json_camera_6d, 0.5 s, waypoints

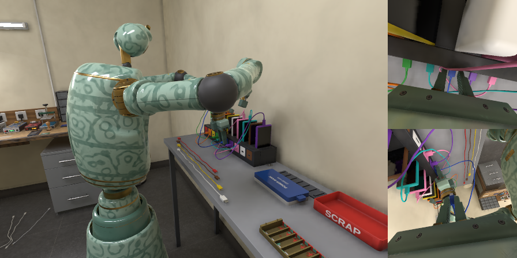R 137 -99 907, -24 47 85, -93 13 -33, 11. L 149 60 1099, 22 92 32, 35 23 -91, 25. Base. Camera 406, -4 -96 -26
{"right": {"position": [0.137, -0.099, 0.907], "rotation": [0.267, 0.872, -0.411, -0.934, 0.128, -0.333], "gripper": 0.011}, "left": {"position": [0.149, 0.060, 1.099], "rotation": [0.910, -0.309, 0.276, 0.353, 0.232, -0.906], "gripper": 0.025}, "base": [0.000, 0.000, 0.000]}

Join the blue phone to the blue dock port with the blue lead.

{"right": {"position": [0.137, -0.099, 0.908], "rotation": [0.266, 0.872, -0.411, -0.934, 0.127, -0.334], "gripper": 0.000}, "left": {"position": [0.133, 0.029, 1.089], "rotation": [0.904, -0.315, 0.290, 0.370, 0.230, -0.900], "gripper": 0.021}, "base": [0.000, 0.000, 0.000]}
